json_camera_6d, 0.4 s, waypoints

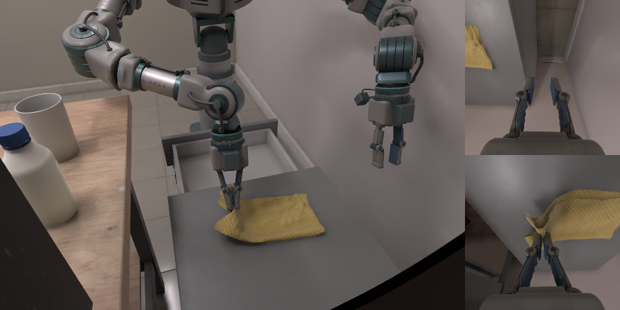R 0 101 645, 7 94 33, 99 -12 12, 3. L 339 8 658, 10 94 34, 97 -16 18, 30. Camera 1139, -3 -79 -61
{"right": {"position": [0.000, 0.101, 0.645], "rotation": [-0.154, -0.319, 0.935, 0.986, -0.118, 0.122], "gripper": 0.003}, "left": {"position": [0.339, 0.008, 0.658], "rotation": [-0.221, -0.311, 0.924, 0.970, -0.165, 0.176], "gripper": 0.030}}

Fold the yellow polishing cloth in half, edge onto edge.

{"right": {"position": [0.053, 0.073, 0.637], "rotation": [-0.142, -0.321, 0.936, 0.987, -0.112, 0.112], "gripper": 0.000}, "left": {"position": [0.339, 0.008, 0.658], "rotation": [-0.221, -0.311, 0.924, 0.970, -0.165, 0.176], "gripper": 0.030}}
